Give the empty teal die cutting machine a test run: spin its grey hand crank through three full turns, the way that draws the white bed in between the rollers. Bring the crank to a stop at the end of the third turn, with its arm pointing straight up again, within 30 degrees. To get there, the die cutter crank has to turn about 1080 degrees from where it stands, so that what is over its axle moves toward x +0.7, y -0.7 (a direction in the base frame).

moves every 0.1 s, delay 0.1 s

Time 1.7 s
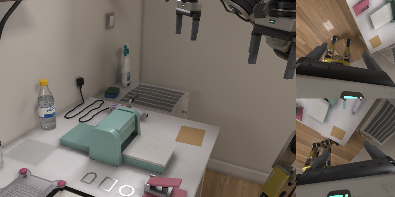C524 R538555527500600500463500593110e567512462 L575552417500600500463500593110e609513356

hold
R500502500 L500502500
R500506500e500506500 L500506500e500506500
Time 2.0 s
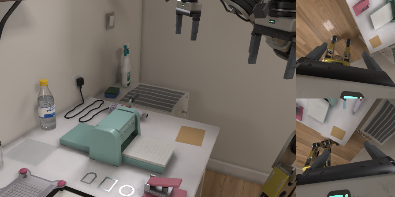C524 R538555527500600500463500593110e567512462 L575552417500600500463500593110e609513356

R500512500e500512500 L500512500e500512500
R500517500e500518500 L500517500e500518500
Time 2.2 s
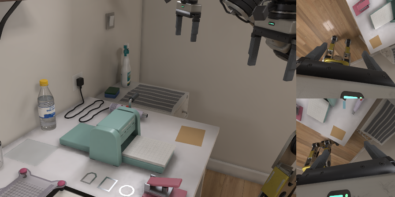C524 R538557527500600500463500593110e567513462 L575554417500600500463500593110e609514356

R500522500e500521500 L500522500e500521499
R500527500e499524499 L500527500e499524499
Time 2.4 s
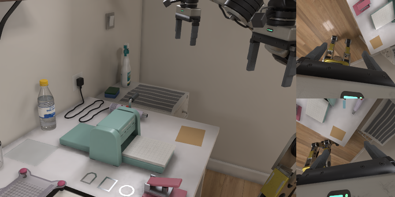C524 R538561527500600500463500593110e567517462 L575558417500600500463500593110e609518356

R500525500e499523499 L500525500e499523499
R500521500e500521500 L500521500e500521500
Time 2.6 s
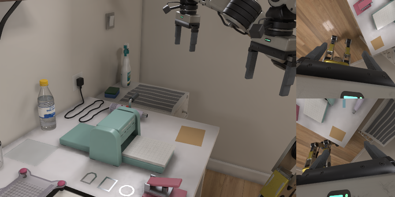C524 R538567527500600500463500593110e567522461 L575564417500600500463500593110e609523355

R500520500e501520500 L500520500e500520500
R500521500e500521500 L500521500e500521500
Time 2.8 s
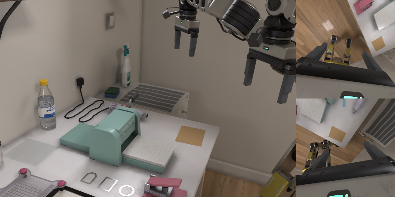C524 R538572527500600500463500593110e567527461 L575568417500600500463500593110e609527355

R500520500e500521500 L499520500e500520500
R500520500e500520500 L500520500e500520500
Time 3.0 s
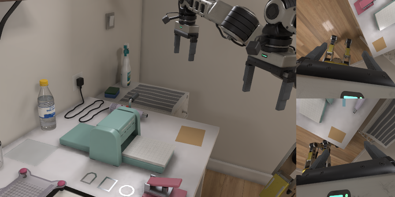C524 R538576527500600500463500593110e567531461 L575573417500600500463500593110e609532355

R500519500e500519500 L500519500e500520500
R500520500e500520500 L500520500e500520500
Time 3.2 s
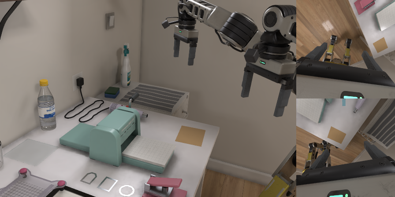C524 R538581527500600500463500593110e567536461 L575577417500600500463500593110e609536355

R500520500e500520500 L500520500e500520500
R500520500e500520500 L500520500e500520500
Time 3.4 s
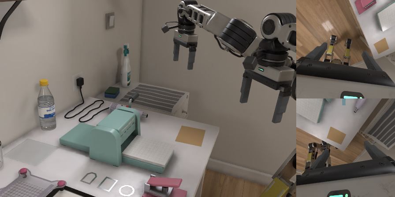C524 R538585527500600500463500593110e567540461 L575582417500600500463500593110e609540355

R500519500e500520500 L500519500e500520500
R500519500e500520500 L500519500e500520500
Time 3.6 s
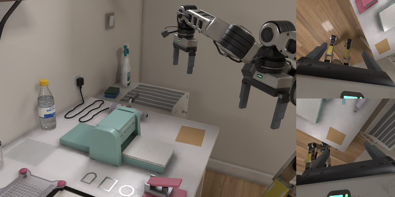C524 R538589527500600500463500593110e567544461 L575586417500600500463500593110e609545355

R500520500e500520500 L500520500e500520500
R500520500e500520500 L500520500e500520500
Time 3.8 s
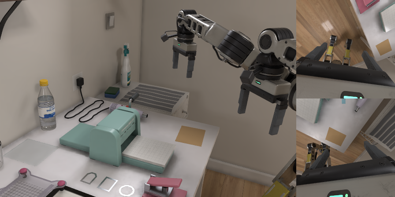C524 R538593527500600500463500593110e567548461 L575590417500600500463500593110e609549355

R500518500e501519501 L500518500e501519501
R500513500e502517501 L500513500e501517502
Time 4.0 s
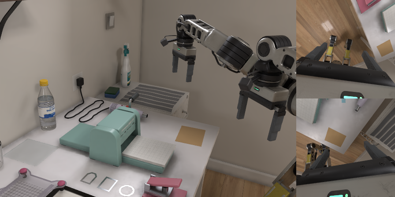C524 R538598527500600500463500593110e567553461 L575594417500600500463500593110e609553355

R500507500e501510501 L500508500e501510501
hold
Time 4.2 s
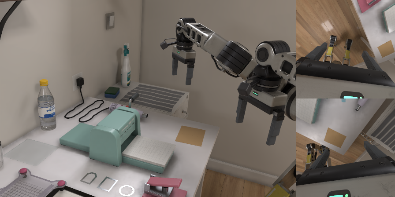C524 R538600527500600500463500593110e567557462 L575597417500600500463500593110e609557356

hold
hold
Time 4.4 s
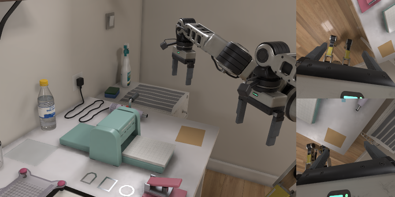C524 R538600527500600500463500593110e567557462 L575597417500600500463500593110e609558356

hold
hold
R495503497492511504500
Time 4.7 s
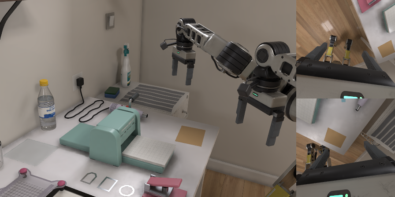C524 R538600527500600500463500593110e567557462 L575597417500600500463500593110e609558356

R490505493485523507500
R485507492481528509500e498493516
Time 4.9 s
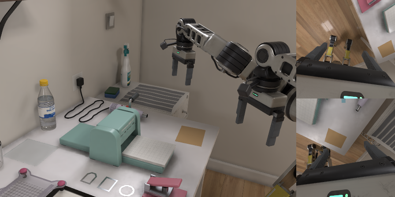C524 R537601526498600496468503595110e567557463 L575597417500600500463500593110e609558356

R482508490481528509500e504486515
R481508490481528509500e505486513
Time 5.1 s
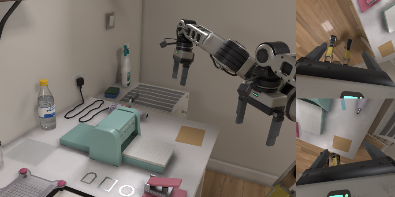C524 R534602525489598484488514598110e566556466 L575597417500600500463500593110e609558356

R481507491481527509500
R480507491481527509500 L500500500
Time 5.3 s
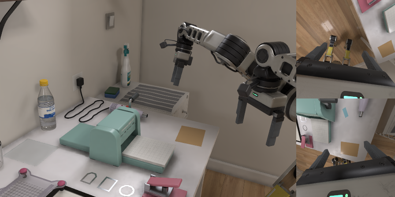C524 R530604523478594474507528596110e567552469 L575597417500600500463500593110e609558356

R480507492482528509500
R480507493482528509500
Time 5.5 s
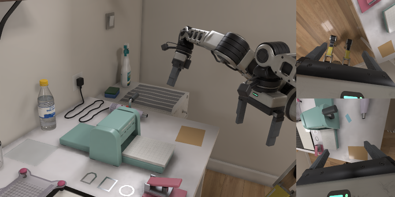C524 R526605521466588467523542588110e567552471 L575597417500600500463500593110e609558356

R481506494481527509500
R481506495481527509500
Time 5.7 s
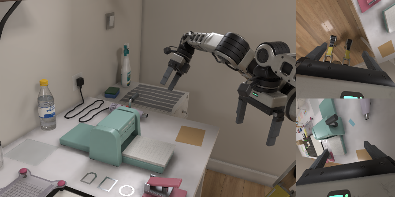C524 R522607519453581464537555575110e567552470 L575597417500600500463500593110e609558356

R480506495482528509500
R480506496482528509500
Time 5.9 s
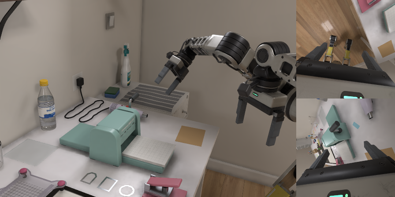C524 R517608518440572464546567558110e568552470 L575597417500600500463500593110e609558356

R481506497482528509500
R482505499482527509500
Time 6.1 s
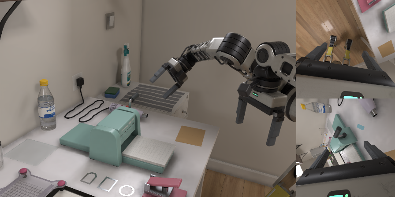C524 R513609517428563469551577538110e568552468 L575597417500600500463500593110e609558356

R484504500482527508500e507497491
R487503501484524508500e511489497
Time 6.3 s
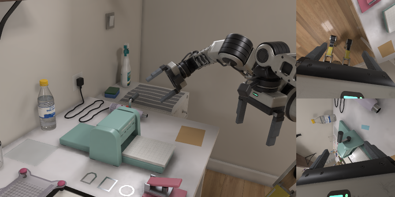C524 R509611517419554477551584516110e569552466 L575597417500600500463500593110e609558356

R490502501487520507500e512484503
R494501501492513504500e510486506
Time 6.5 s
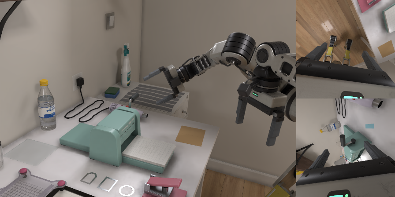C524 R506611517412546486547588496110e571550465 L575597417500600500463500593110e609558356

R497501501496506501500e506491506
hold
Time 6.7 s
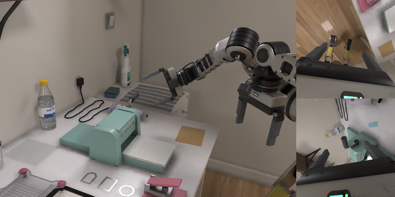C524 R505612518410542493543589485110e574547466 L575597417500600500463500593110e609558356

hold
hold
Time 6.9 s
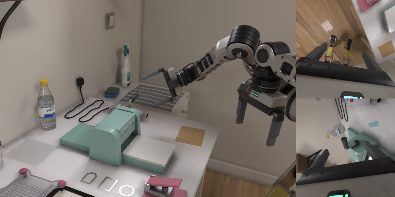C524 R504612518409542494542589483110e574546467 L575597417500600500463500593110e609558356

R487505499500500501473
R474510498500500501460
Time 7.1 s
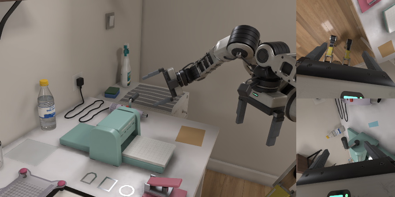C524 R504612518410542494543589483110e574546467 L575597417500600500463500593110e609558356

R469514498500500500460
R471512498501500500469
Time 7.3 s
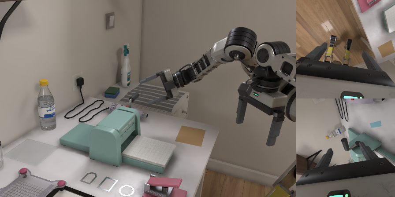C524 R499614518409541494542589483070e571548468 L575597417500600500463500593110e609558356

R477510498
R484508498
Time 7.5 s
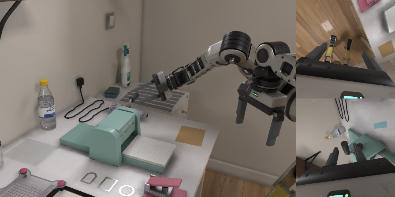C524 R493617517409541494542589484039e568551469 L575597417500600500463500593110e609558356

R492504499
R497501500
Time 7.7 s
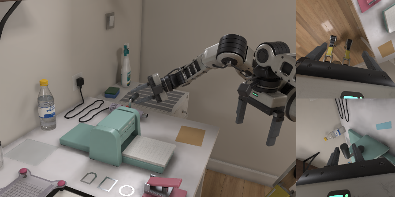C524 R489618517409542494542589484039e567553469 L575597417500600500463500593110e609558356

hold
R500500500500500500480
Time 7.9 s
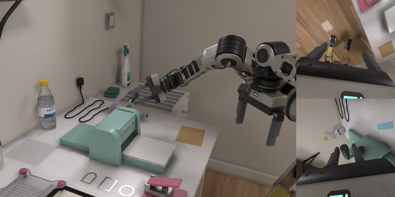C524 R488619517409541494542589484039e566554469 L575597417500600500463500593110e609558356

hold
hold
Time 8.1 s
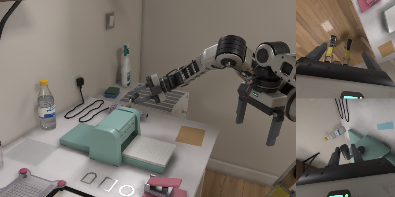C524 R488618517409541494542589484022e566554469 L575597417500600500463500593110e609558356

hold
R501501500500500500497
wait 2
R491503503500500499505
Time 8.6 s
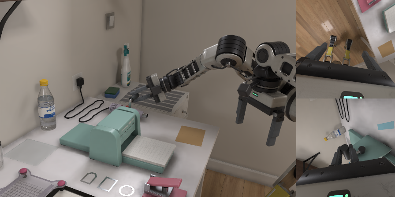C524 R488618517409541494541590484022e566554469 L575597417500600500463500593110e609558356

R480506507
R469514511500500500500
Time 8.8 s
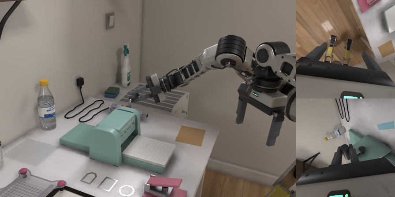C524 R487619517409541494542589483022e566554470 L575597417500600500463500593110e609558356

R465524513
R469535511
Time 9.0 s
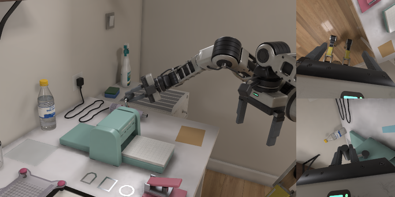C524 R481620520409542494542589483022e563557473 L575597417500600500463500593110e609558356

R476541509
R488542504
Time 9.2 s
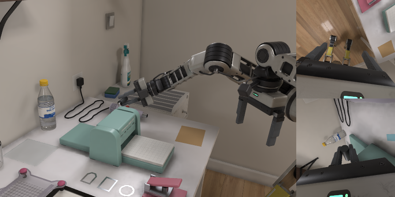C524 R474628523409542494542589483022e558564477 L575597417500600500463500593110e609558356

R499541500
R514538495
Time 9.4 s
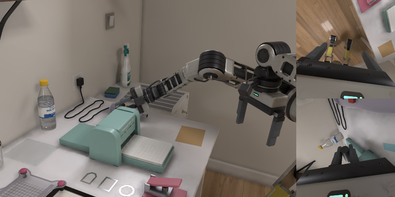C524 R472636523409542494542589483022e555570480 L575597417500600500463500593110e609558356

R528531490
R540518485e503504480
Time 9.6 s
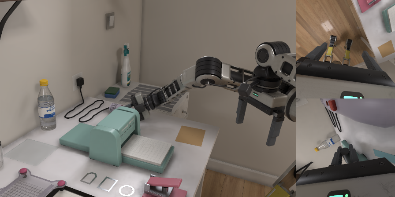C524 R474645523409541494542589483022e553575480 L575597417500600500463500593110e609558356

R547505482
R548489482
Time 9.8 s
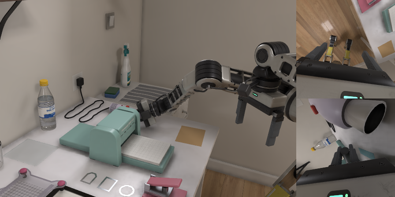C524 R482650520409542494542589483022e554576476 L575597417500600500463500593110e609558356

R545476483
R536464486
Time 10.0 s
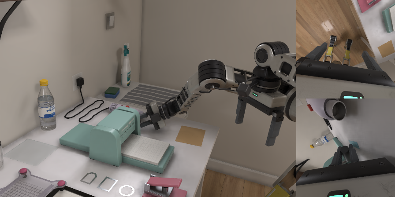C524 R492649516410542494543589483022e556573471 L575597417500600500463500593110e609558356

R526458490
R514458494e523468488
